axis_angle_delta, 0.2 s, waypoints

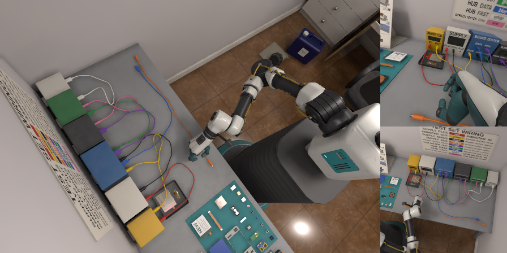R 384 -302 50, 8 42 -90, 98 -20 0, 10, tips 17 29 106, 18 64 108, 7 44 74, -10 40 66, -21 39 60. Base. Camera 691 -297 1118, -32 -13 -94, -79 59 18

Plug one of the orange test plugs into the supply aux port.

position: -2.7 1.5 -1.4; rotation: 0.01 0.00 1.00 9.5; gripper: 1.0; thumb: 0.0 0.0 0.0; index: 0.0 0.0 -0.1; middle: 0.0 0.0 0.0; ring: 0.0 0.0 0.0; little: 0.0 0.0 0.0
base: 0.0 0.0 0.0
